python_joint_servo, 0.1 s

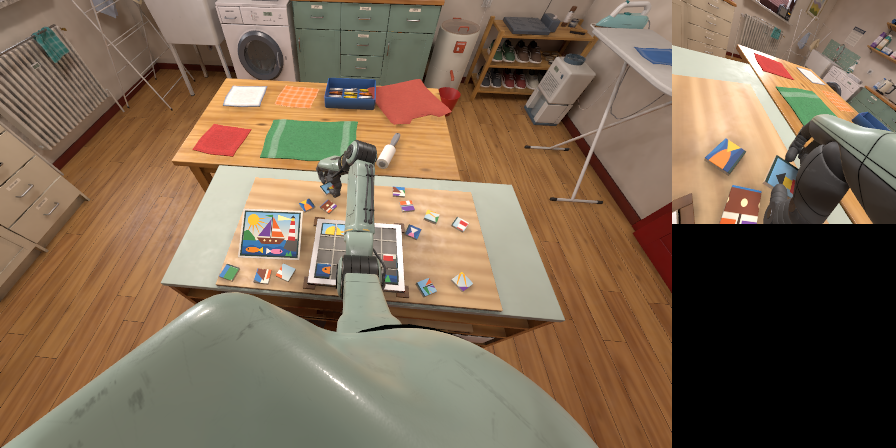R joints -43 36 72 25 -80 -32, 512 542 59, -9 2 -100, 20 98 0, 24, tips 23 26 129, 23 85 131, 8 54 76, -14 52 68. Torso joints 604. Base. Head 46 55. Camera 80 52 773, 39 41 -82, 72 -69 0
arm.servo_j([-0.746, 0.634, 1.258, 0.433, -1.394, -0.560])
arm.gripper.move(0.024)
arm.move_thumb(0.023, 0.026, 0.129)
arm.move_index(0.023, 0.085, 0.131)
arm.move_middle(0.008, 0.054, 0.076)
arm.move_ring(-0.014, 0.052, 0.068)
torso.move(0.604)
base.move(0.000, 0.000, 0.000)
head.move(0.804, 0.968)

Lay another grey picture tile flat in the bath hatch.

arm.servo_j([-0.746, 0.529, 1.446, 0.289, -1.388, -0.308])
arm.gripper.move(0.009)
arm.move_thumb(0.023, 0.037, 0.126)
arm.move_index(0.025, 0.074, 0.127)
head.move(0.802, 0.968)
